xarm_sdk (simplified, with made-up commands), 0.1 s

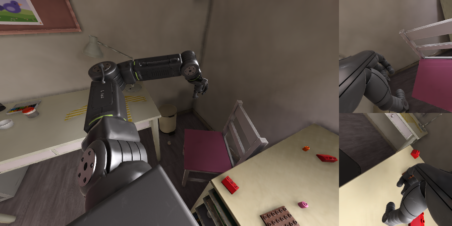R 333 -213 848, 0 0 -100, -1 100 0, 22, tips 14 15 90, 13 63 92, 5 37 62, -8 34 55, -18 33 50. L 502 378 987, 0 -1 -100, -100 -10 0, 22, tips 14 -16 90, 13 -63 92, 5 -37 63, -8 -34 55, -18 -33 50. Base. Head 55 41. Camera 101 70 1303, 43 62 -66, 82 -57 0
right.set_servo_cartesian([332.9, -212.9, 848.4, 179.7, -0.1, -179.3])
right.set_gripper_position(231)
right.move_thumb(14.1, 15.5, 90.3)
right.move_index(13.4, 63.5, 91.6)
right.move_middle(5.3, 36.6, 62.0)
right.move_ring(-8.3, 33.7, 55.5)
right.move_little(-18.2, 32.7, 49.7)
left.set_servo_cartesian([502.1, 377.8, 986.9, 179.7, -0.4, -84.4])
left.set_gripper_position(231)
left.move_thumb(13.6, -15.6, 90.3)
left.move_index(13.4, -63.3, 92.0)
left.move_middle(5.5, -36.8, 62.5)
left.move_ring(-8.3, -33.7, 55.2)
left.move_little(-17.6, -33.2, 49.8)
base.move(0.0, 0.0, 0.0)
head.move(54.9, 41.2)

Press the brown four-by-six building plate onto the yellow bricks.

right.set_servo_cartesian([333.0, -213.3, 848.3, 179.7, -0.1, -179.4])
right.set_gripper_position(234)
right.move_thumb(14.0, 15.4, 90.3)
right.move_index(13.1, 63.5, 91.5)
right.move_middle(5.4, 36.7, 61.4)
right.move_ring(-8.4, 33.7, 55.0)
right.move_little(-18.0, 32.7, 49.4)
left.set_servo_cartesian([502.3, 377.4, 987.0, 179.7, -0.4, -84.4])
left.set_gripper_position(236)
left.move_thumb(14.3, -15.1, 90.0)
left.move_index(13.0, -63.3, 91.9)
left.move_middle(5.5, -36.9, 61.9)
left.move_ring(-8.3, -33.7, 55.1)
left.move_little(-18.2, -33.2, 49.3)
base.move(3.2, -9.0, 6.1)
